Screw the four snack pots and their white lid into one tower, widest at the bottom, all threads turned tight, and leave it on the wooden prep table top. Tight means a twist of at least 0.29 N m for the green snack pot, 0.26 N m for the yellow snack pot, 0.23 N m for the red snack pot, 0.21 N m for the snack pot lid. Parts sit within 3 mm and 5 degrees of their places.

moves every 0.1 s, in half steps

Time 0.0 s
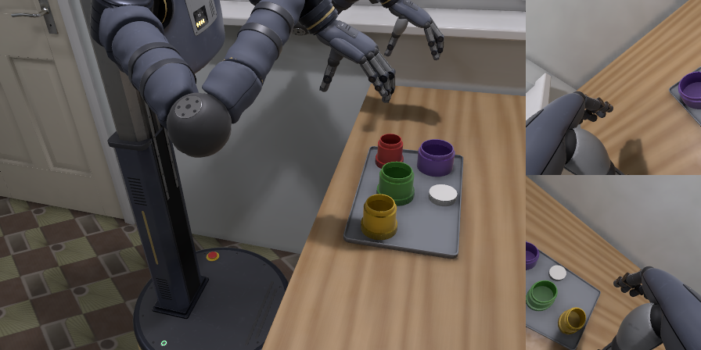C537 R534622471500600500595500468096t515488623i521606624m504606625r487607622l472604602e468604417 L582647562500600500405500532096t515512623i521394624m504394625r487393622l472396602e517642623

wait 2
Li501500500r500511501l500502501
Li502500500m501500500r500542494l502524507
Li502500500m502500500r502563467l506554496
Lr503551448l507561468
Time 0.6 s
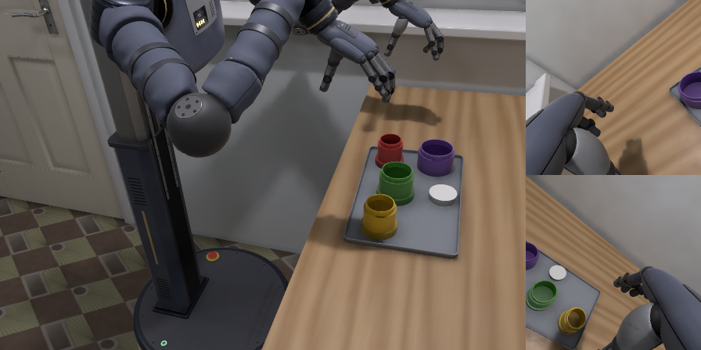C537 R534622471500600500595500468096t515488623i521606624m504606625r487607622l472604602e468604417 L582647562500600500405500532096t515512623i523395624m505394625r488437613l474423609e517642623

Ll505539455
Ll501512464
Ll500500486
Lr500499495l501500495
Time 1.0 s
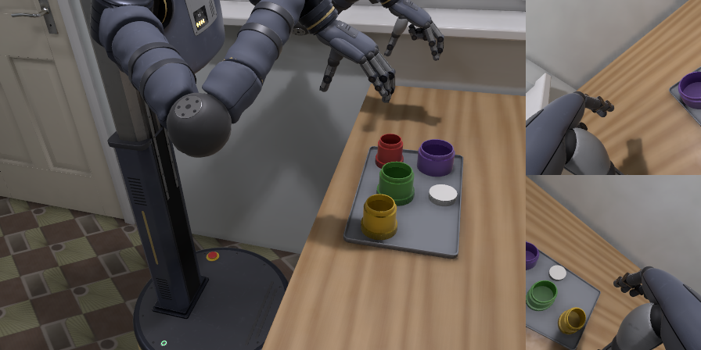C537 R534622471500600500595500468096t515488623i521606624m504606625r487607622l472604602e468604417 L582647562500600500405500532096t515512623i523394624m506394625r490461571l478462564e517642623

Ll501499497
Ri501500500r500489501l500498501 Lr500500498l501500498
Ri502500500m501500500r500458494l502476507 Lr500500499l500499499
Ri502500500m502500500r502437467l506446496 Ll500499499
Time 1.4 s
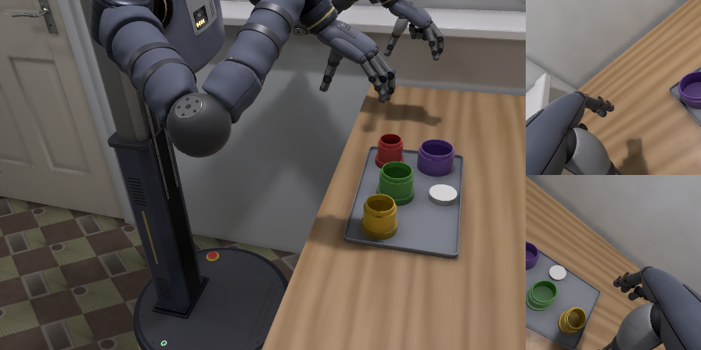C537 R534622471500600500595500468096t515488623i522605624m504606625r487599622l472602603e468604417 L582647562500600500405500532096t515512623i523394624m506394625r490460567l479462560e517642623

Rm502500500r503449447l507439468
Rr502477457l505461455
Rl501488464
Rr500500496l500500486
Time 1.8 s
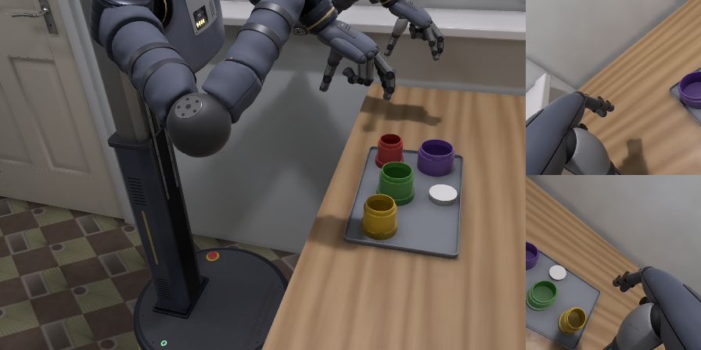C537 R534622471500600500595500468096t515488623i523606624m506606625r490540571l479538566e468604417 L582647562500600500405500532096t515512623i523394624m506394625r490460566l479461560e517642623

Rr500500498l501500497
Rr500500498l501500498 B500500497
Rr500500498 B501500490
Rr500500498 B502500479
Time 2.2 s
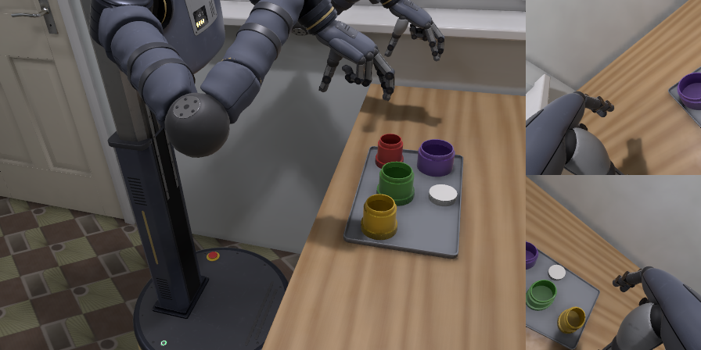C537 R533622470500600500594500467096t515488623i523606624m506606625r490540569l479538562e467604416 L583647560500600500406500533096t515512623i523394624m506394625r490460566l479461560e518642622

Rr500500498l500501499 B503500468
R498500496 L500500496 B504500457
R498500496r500500498l500501499 B505500449
R498500497r500501499 L500500496 B506500441
